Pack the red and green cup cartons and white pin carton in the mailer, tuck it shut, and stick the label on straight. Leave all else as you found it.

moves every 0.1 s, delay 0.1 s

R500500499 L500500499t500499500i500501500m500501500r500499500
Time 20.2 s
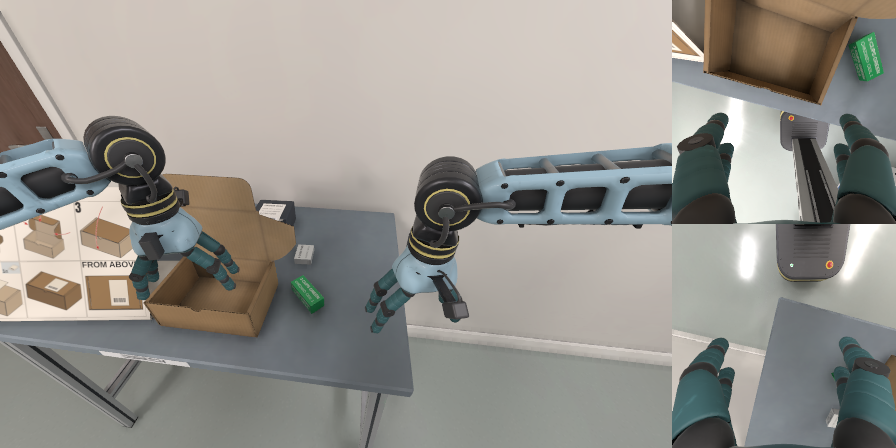C537 R530593313500600500401500486112t519434631i519566631m481566631r481434631e598523281 L438583322500600500599500514112t519566631i519434631m481434631r481566631e388539265 E492536

R500503501500493501500 L507503502502498501500t500488500i500512500m500512500r500488500
R499508503499482502500 L518509506504496503500
R499514507499469503500 L533516511506493505500t500489500i500511500m500511500r500489500
R498520511499457504500 L545522515508490506500t500489500i500511500m500511500r500489500
R498524513500449506500 L553527517510488506500t500489500i500511500m500511500r500489500
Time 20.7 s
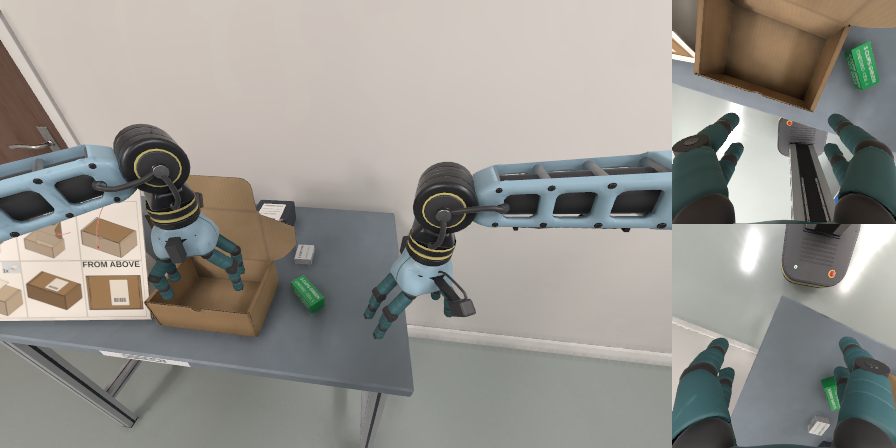C537 R529597315497600498410497457112t519434631i519566631m481566631r481434631e599526283 L446588325495600505598504521087t519551631i519448631m481448631r481552631e393539271 E492536

R498526513500445507500e501520512 L557528518512487506500t500489500i500511500m500511500r500489500
R498526513501444508500 L559529519513486506500t500498500i500504500m500504500r500496500
R497526513502444508500 L558530519514486506500t500487499i500520499m500520499r500480499
R497526513503444508500 L555533522516485506500t500496500i500506500m500506500r500494500
R497526513504444509500 L552535525517485506500t500484498i500522497m500522497r500478497e562508526
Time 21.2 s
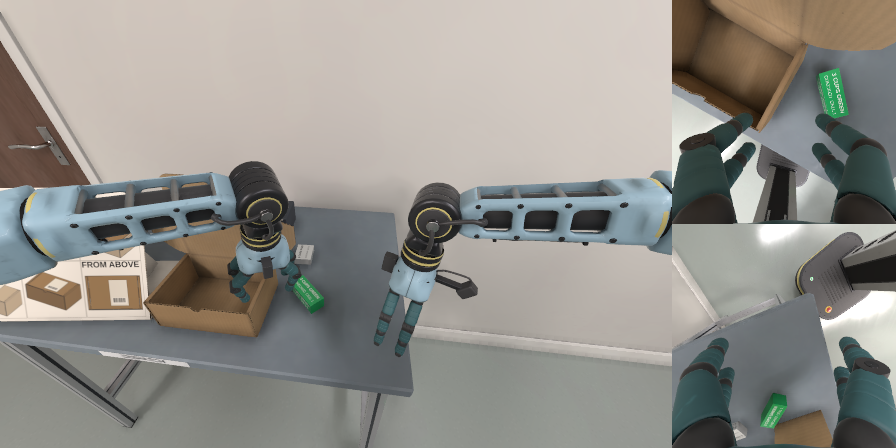C537 R528608321490599493469490406112t519434631i519566631m481566631r481434631e599535288 L469600334483597520591508541054t519536631i519466631m481466631r481534631e413539284 E492536

R497526513505445509500 L543539529518485505500t500504500i500494500m500494500r500506500
R497525513506446510500 L531541533519485505500t500506500i500492500m500492500r500508500
R497522511506453509500e496514508 L518539532517487503500
R497517509505462507500e497511506 L507532528514491502500
R497511505504475505500 L501521519510494501500
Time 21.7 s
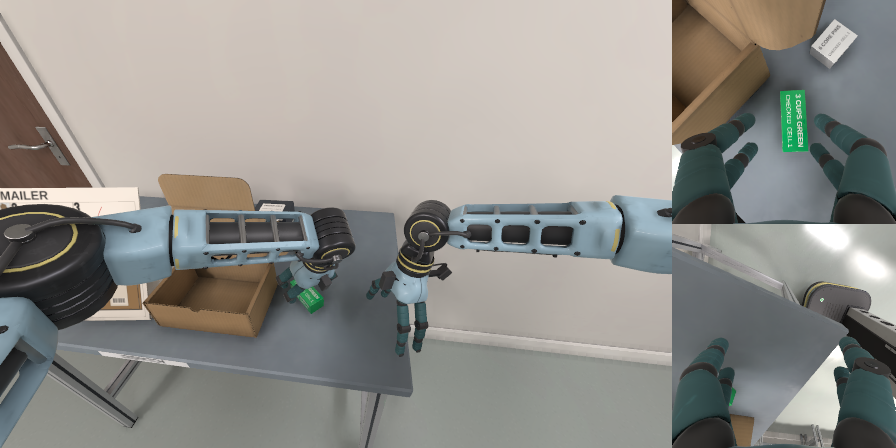C537 R526618326483598489544498410112t519434631i519566631m481566631r481434631e597542291 L481617348470588536580502561063t519540631i519461631m481461631r481539631e433546290 E492536

R498506502 L498511510
R499502500
hold
hold
hold
hold
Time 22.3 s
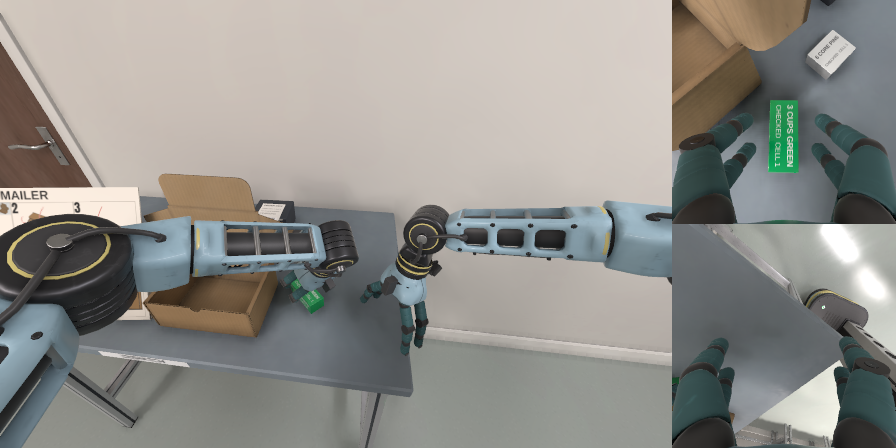C537 R526619327482598490550500414112t519434631i519566631m481566631r481434631e598544292 L481619350469587539578500562063t519540631i519460631m481460631r481540631e435548291 E492536

hold
R499498498 L499499498
R499498498500499500500
hold
R499499498
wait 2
L499501498t500499500i500501500m500501500r500499500
L499510498500499500500t500495500i500505500m500505500r500495500
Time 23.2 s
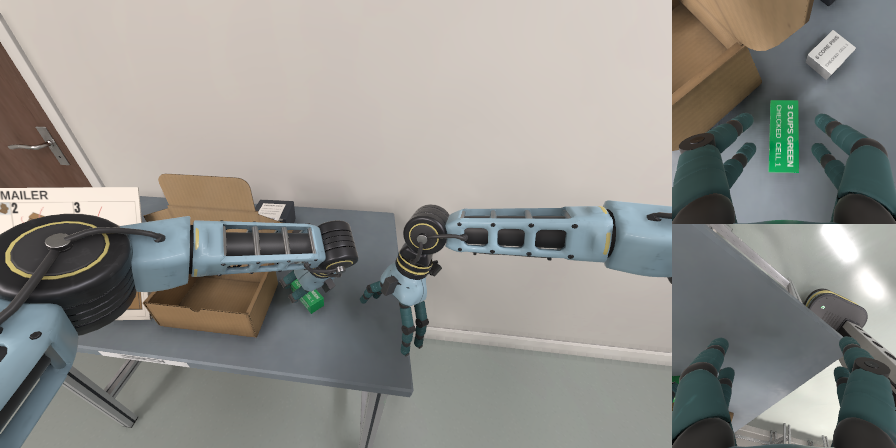C537 R526619326482598489551500414112t519434631i519566631m481566631r481434631e598544292 L481619350469587539578500562063t519540631i519460631m481460631r481540631e435548291 E492536

L498520498
L499526498500499500500t500495500i500505500m500505500r500495500
L499525498t500495500i500505500m500505500r500495500
L499518498t500495500i500505500m500505500r500495500
Lt500495500i500505500m500505500r500495500
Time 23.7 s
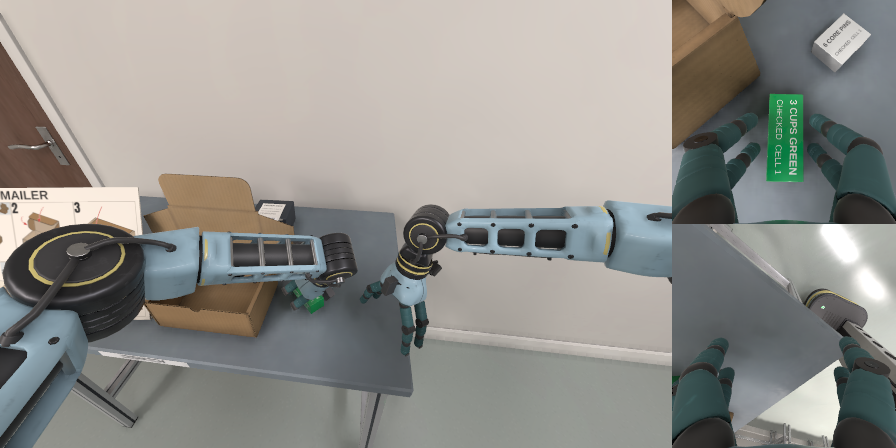C537 R526619326482598489551500414112t519434631i519566631m481566631r481434631e598543292 L481627350468587539578500563050t519533631i519466631m481466631r481534631e436552292 E492536

Lt500495500i500505500m500505500r500495500
R499500500 Lt500495500i500505500m500505500
Lt500495500i500505500m500505500
Lt500495500i500506500
Lt500495500i500506500
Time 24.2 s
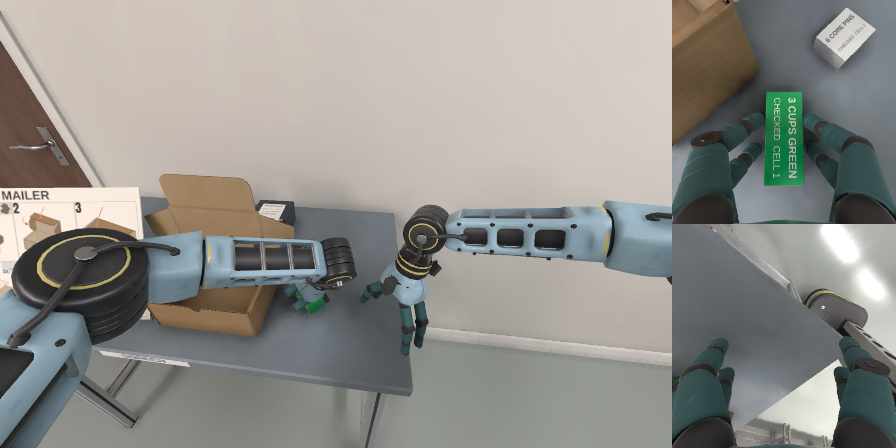C537 R526619327482598489551500414112t519434631i519566631m481566631r481434631e598544293 L481628350469587539578500563036t519525631i519474632m481467631r481533631e436553292 E492536

Lt500501500i500501500
Lt500497499i500505498m500504499
Lt500493498i500511497m500510498r500490498
Lt500489497i500516495m500516497r500484497
Lt500489497i500516495r500484497
L499497499t500488497i500518495m500509499r500489499
L499485499t500489497m500507499r500494499
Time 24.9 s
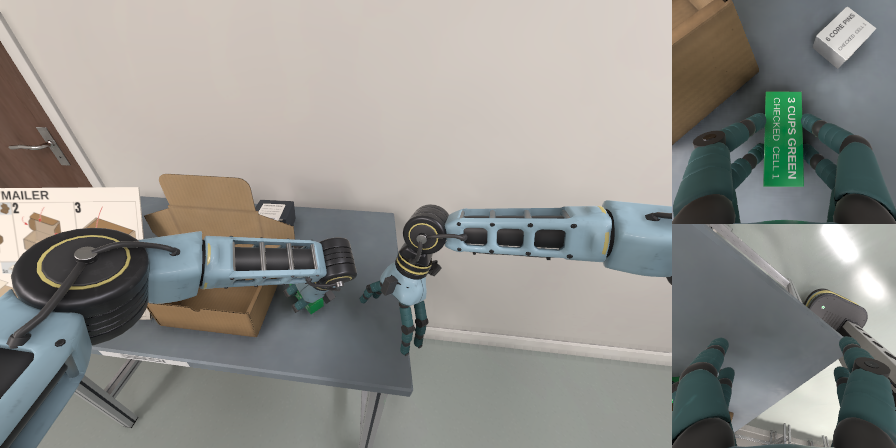C537 R526619327482598489551500414112t519434631i519566631m481566631r481434631e598544292 L481627350469587539578500563033t519524631i519475631m481475630r481525630e436552292 E492536

L496471494500503500500i500517495
L490457485499508500500t500492498i500512497m500502500r500499500
L482450476498513500500i500513497m500503500
L474449472498518500500t500490497i500516495m500505499r500497499
L465453473498522500500t500489497i500518495m500507499r500494499
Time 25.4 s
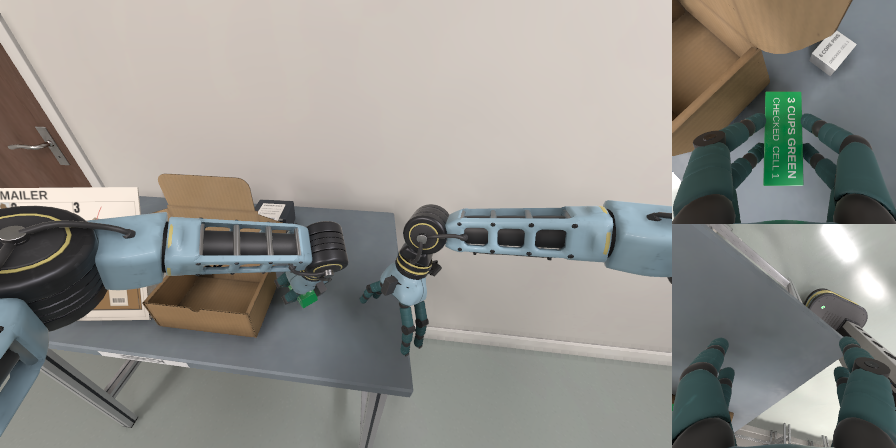C537 R526619326482598489551500414112t519434631i519566631m481566631r481434631e598543292 L475610343475587542587501550033t519524631i519475631m481474630r481525630e424542288 E492536

L456458478498524500500m500508498
L448465485498525501500
L442473492498524501500i500517495e436492459
L438482499499523500500e441501457
L436490505500521500500
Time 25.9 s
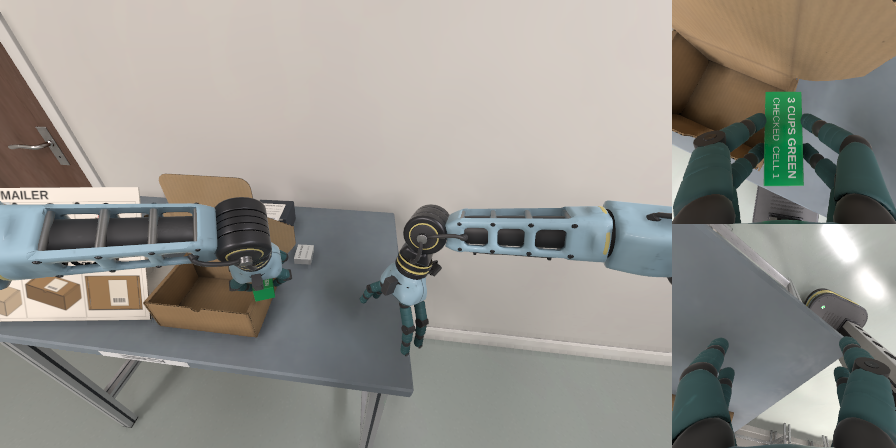C537 R526619326482598489551500414112t519434631i519566631m481566631r481434631e598544292 L453598339491588546599501517033t519524631i519475631m481475630r481525630e398536274 E492536

L436498510501519500500
L437502514501516500500
L439506516502514500500
L441509517502513500500
L448510515502511500500
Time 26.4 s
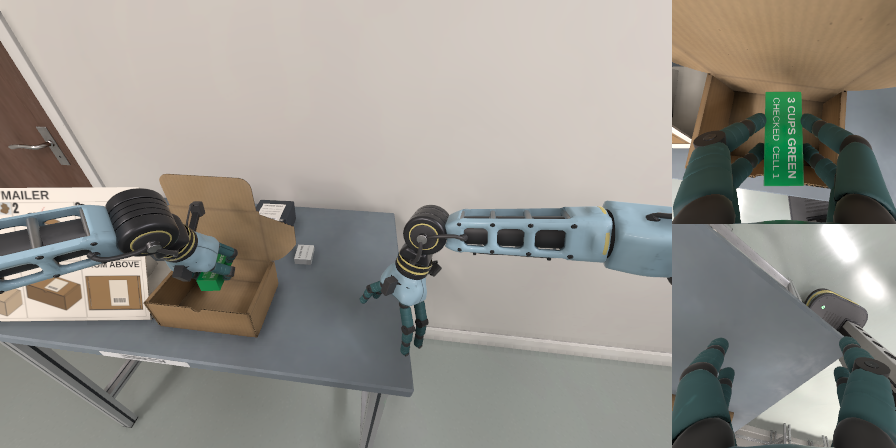C537 R526619326482598489551500414112t519434631i519566631m481566631r481434631e598544292 L428600346503587549600500494033t519524631i519475631m481475630r481525630e382543259 E492536

L459509512502508500500
L472506508501505500500
L485503504501503500500
hold
hold
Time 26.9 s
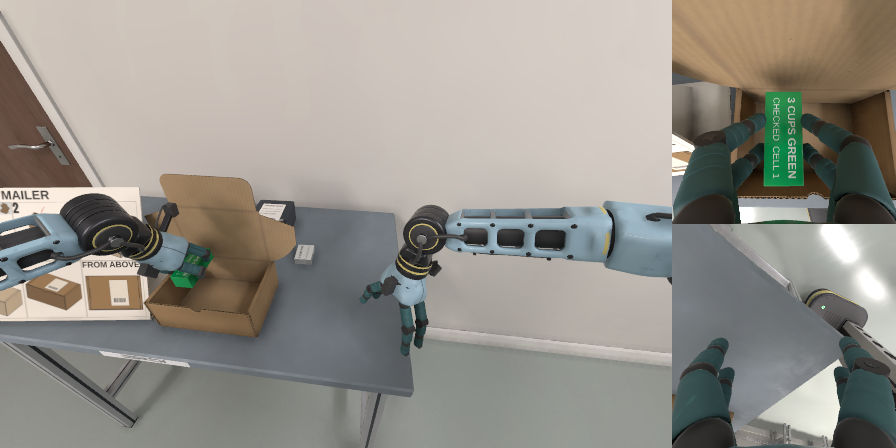C537 R526619326482598489551500414112t519434631i519566631m481566631r481434631e598544292 L419603349506587550599500488033t519524631i519475631m481475630r481525630e379547254 E492536

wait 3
L501499498
L502499498
L502499499
L502499499
hold
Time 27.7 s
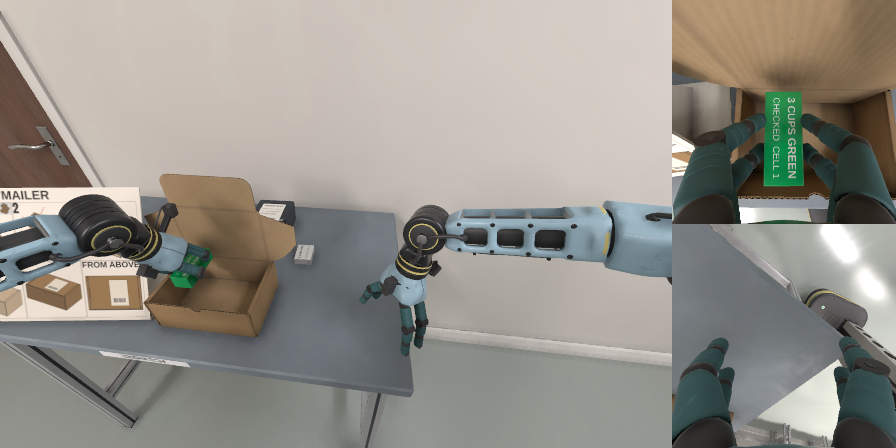C537 R526619326482598489551500414112t519434631i519566631m481566631r481434631e598544292 L419603349506587550599500488033t519524631i519475631m481475630r481525630e379547255 E492536

hold
hold
L502511499e502501504
L502524499e502504505
L502538499e503508508
L501545499
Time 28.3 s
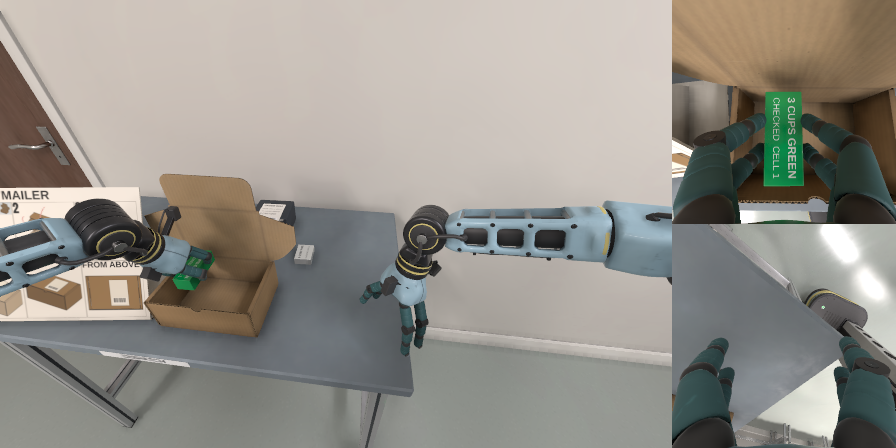C537 R526619326482598489551500414112t519434631i519566631m481566631r481434631e598544292 L420609349506587549599500488033t519524631i519475631m481475630r481525630e379548256 E492536

L501545499
L501540498
L500533498
L500525498
L500516499
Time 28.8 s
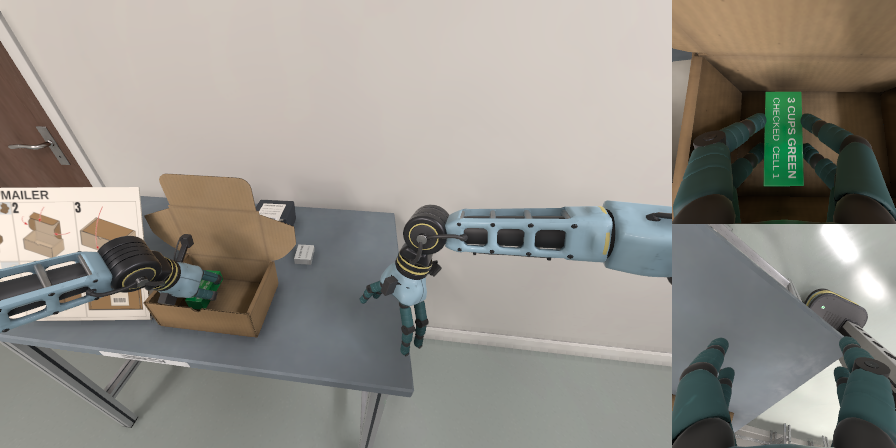C537 R526619326482598489551500414112t519434631i519566631m481566631r481434631e598544292 L420625349506587549599500488033t519524631i519475631m481475630r481525630e380553258 E492536

hold
L501502499
hold
hold
Lt500507500i500495500m500495500r500505500
hold
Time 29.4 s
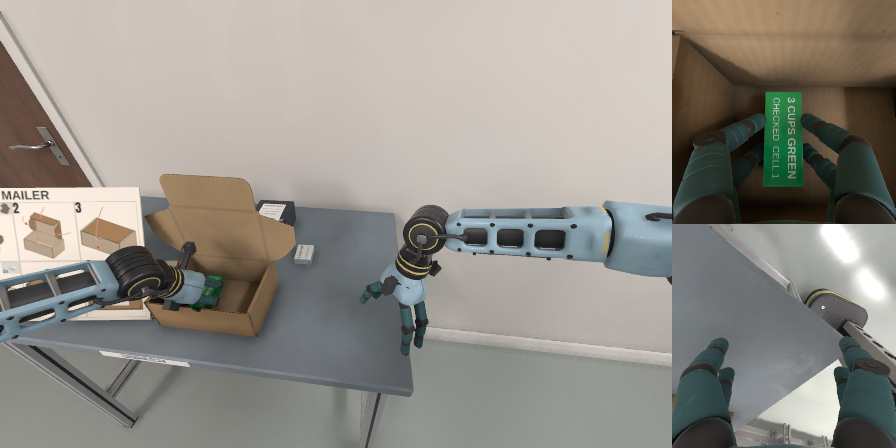C537 R526619327482598489551500414112t519434631i519566631m481566631r481434631e598544292 L420627349506587550599500488033t519524631i519475631m481474630r481525630e380554259 E492536

Lt500508501i500495501m500494501r500506501
Lt500507500i500495500m500494501r500506501
Lt500503500i500496500m500494501r500506501
Lm500494501r500506501
Lt500499500i500499500m500494501r500506501
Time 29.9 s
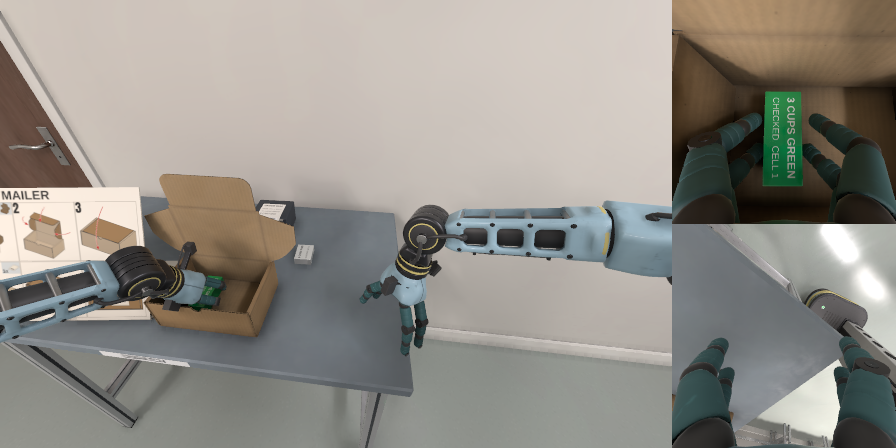C537 R526619327482598489551500414112t519434631i519566631m481566631r481434631e598544292 L420627349506587550599500488050t519534631i519468631m481471630r481528630e380554259 E492536

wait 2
L500496499
L500491499
L500485499m500499500r500501500
L500482499
L500476498
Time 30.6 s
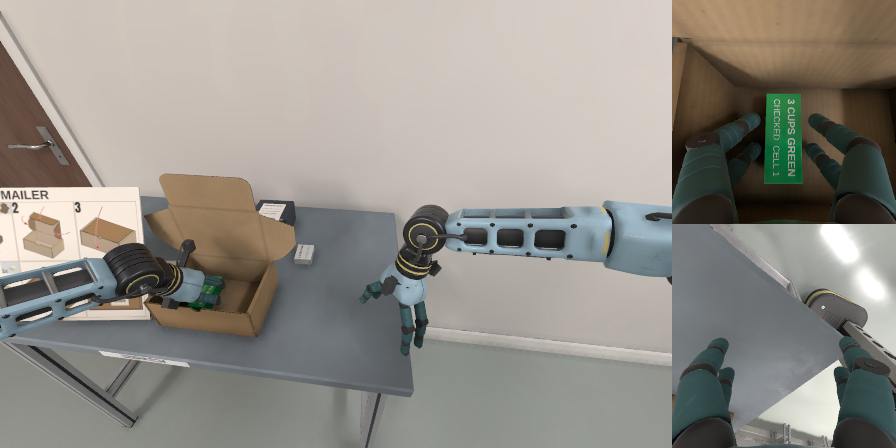C537 R526619326482598489551500414112t519434631i519566631m481566631r481434631e598544292 L420623349506587550599500488049t519533631i519467631m481467631r481532631e380553258 E492536

L500469499r500501500
L500456499r500501500e499486495
L500448499499499499500e500482495
L498448494494489492500
L496456488488477485500
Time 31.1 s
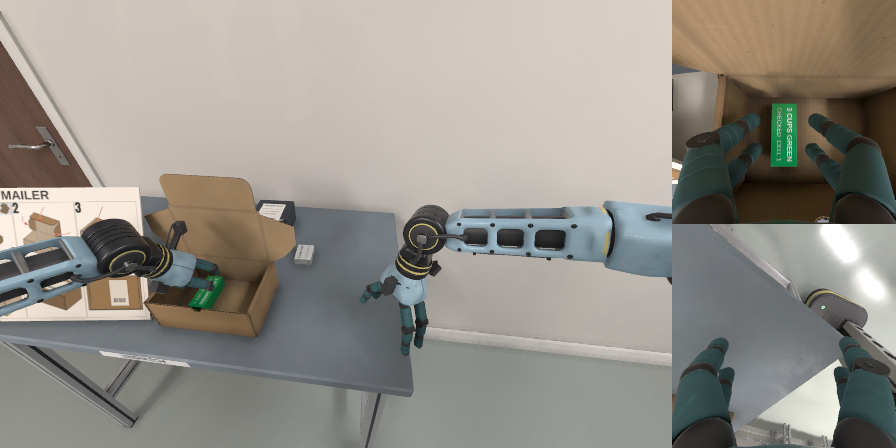C537 R526619326482598489551500414112t519434631i519566631m481566631r481434631e598544292 L420606348507587549600498491049t519533631i519467631m481467631r481533631e379547255 E492536

L493467482482466480500
L491476477479459477500
L490483474477455478500
L489488471476453480500e500494497
L488490469475453483500e501492498
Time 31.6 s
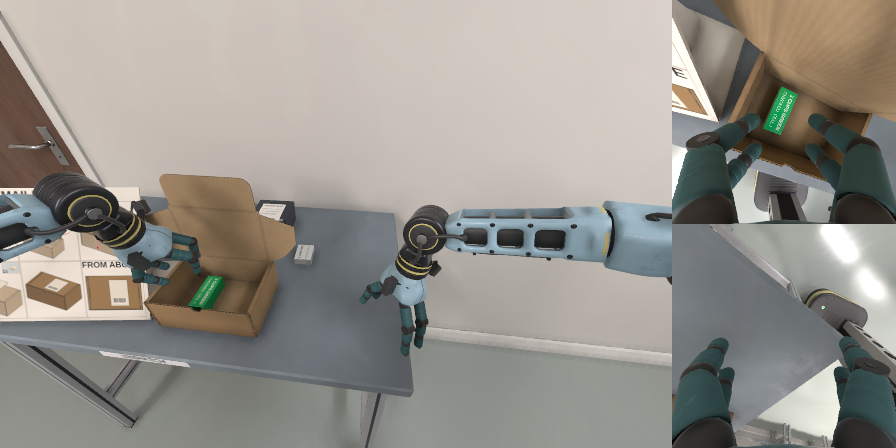C537 R526619326482598489551500414112t519434631i519566631m481566631r481434631e598544292 L416596339513595528583475549049t519533631i519467631m481467631r481533631e379544253 E492536

L488491468474452485500
L487492469473453488500
L488492471474455491500
L490494475477462494500
L493495481482470497500
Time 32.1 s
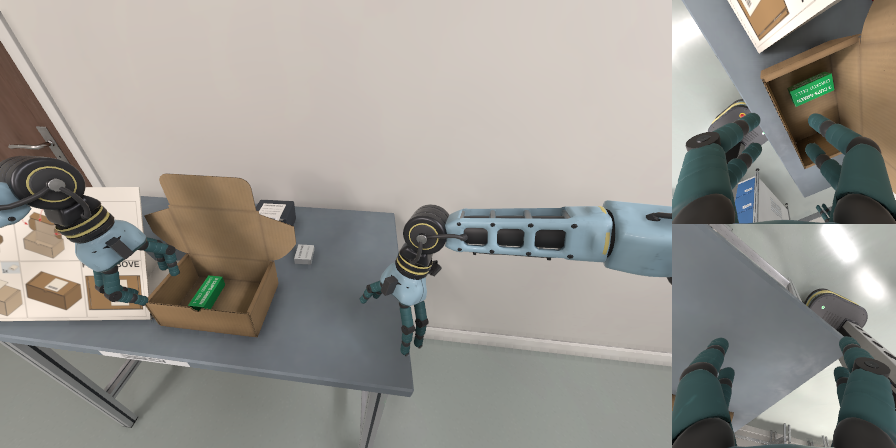C537 R526619327482598489551500414112t519434631i519566631m481566631r481434631e598544292 L411593327519598504532490594049t519533631i519467631m481467631r481533631e378542251 E492536

L496497488488482499500
hold
hold
L500499498499499500500
hold
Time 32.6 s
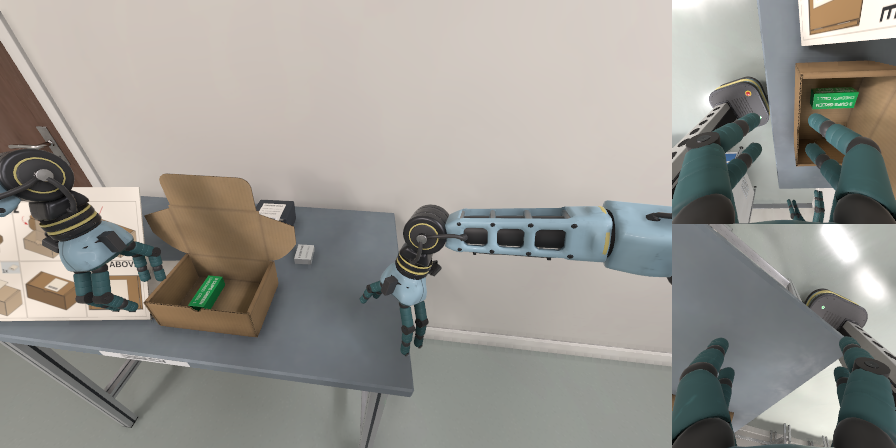C537 R526619326482598489551500414112t519434631i519566631m481566631r481434631e598544292 L410592324520598496516500599049t519533631i519467631m481467631r481533631e379542252 E492536

L500499499
R500498499 L501498499
R501494499e499494501 L501494499e501492501
R501487499e499486501 L501486499e501485501
R501479499e499478501 L500478499e501478501
R500471499e499474500 L500471499e501474501
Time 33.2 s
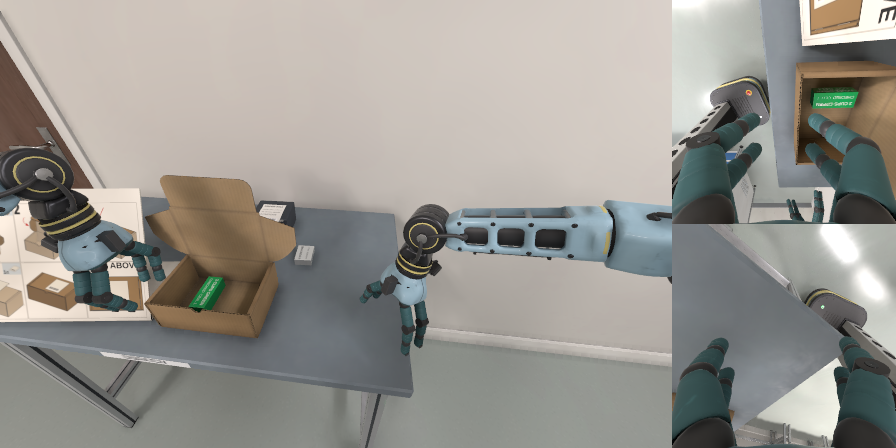C537 R526619326482598489551500414112t519434631i519566631m481566631r481434631e598542292 L410592324520598496516500599049t519533631i519467631m481467631r481533631e379541251 E492536

R500468499e499473500 L500468499e501473501
R500469499e499474500 L501470499e501473501
R501473499e499475501 L501474499e501475501
R501475499e499476501 L501475499e500475501
R501473499e499474501 L501472499e500474501
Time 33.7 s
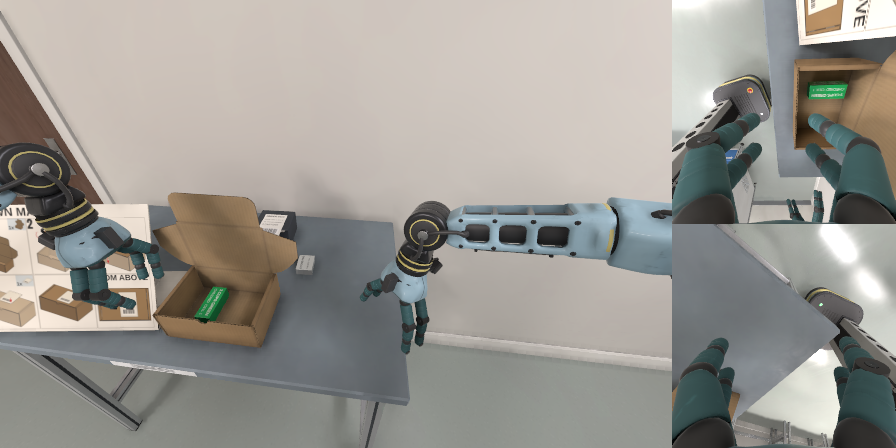C537 R526617326482598489551500414112t519434631i519566631m481566631r481434631e598543292 L410591324520598496516500599049t519533631i519467631m481467631r481533631e379541252 E492536

R500472499e499473501 L500471499e500472501
R500470499e499471501 L500470499e501471501
R500472499e499472501 L500472499e501472501
R500472499e499473501 L501473499e501473501
R501474499e499474501 L501474499e501474501
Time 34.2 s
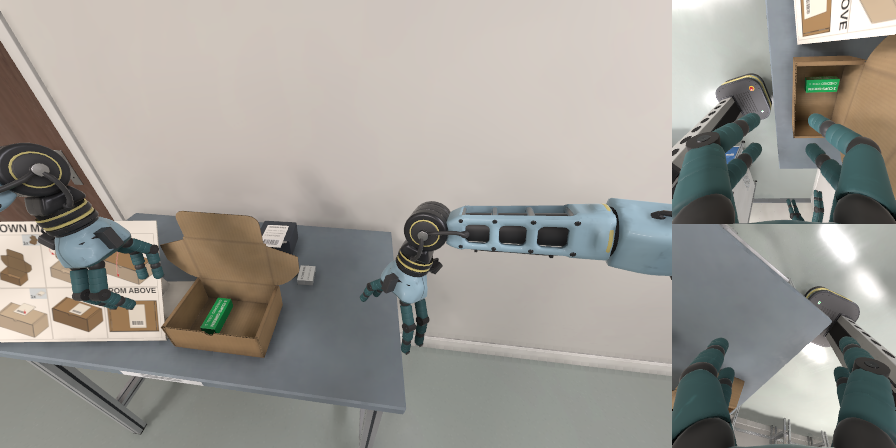C537 R526617326482598489551500414112t519434631i519566631m481566631r481434631e598543292 L410590324520598496516500599049t519533631i519467631m481467631r481533631e379541252 E492536

R501475499e499475501 L501474499e500474501
R501476499e499474502 L501475499e500473501
R500479499e498475502 L501478499e500474501
R500484499e498481502 L500485498e500481501
L500492498
